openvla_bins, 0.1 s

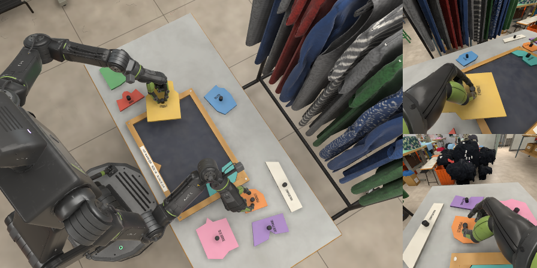R 175 235 1272, 61 12 79, 21 93 -31, 17, tips 15 24 124, 15 69 125, 6 43 74, -10 40 66, -21 39 59. L -149 -134 1357, 18 75 64, -94 33 -11, 4, tips 15 -32 125, 16 -58 126, 6 -44 66, -10 -42 58, -22 -40 53. Base. Camera 1336, 0 -32 -95

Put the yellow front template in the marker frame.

128 128 128 128 128 128 45 128 128 128 128 128 128 128 128 128 128 128 128 128 128 128 127 133 126 128 133 142 0 128 128 128 128 128 128 128 128 128 128 128 128 128 128 128 128 128 128
